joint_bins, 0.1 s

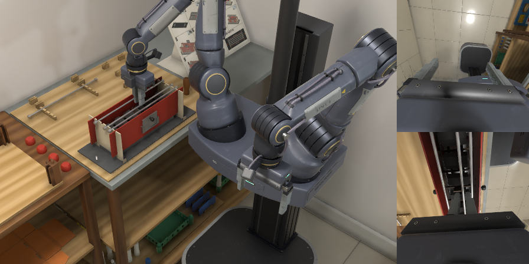R joints 28 -15 -16 133 -24 50 151, 193 -393 156, 0 0 -100, 0 100 0, 12. L joints -11 6 -1 103 -20 76 17, 386 222 276, 0 0 -100, 0 -100 0, 110. Torso joints 528. Base. Camera 1134 625 1178, -59 -48 -64, -64 77 2

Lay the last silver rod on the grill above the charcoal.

128 131 125 120 130 132 122 28 128 128 128 128 128 128 128 255 128 128 128 128
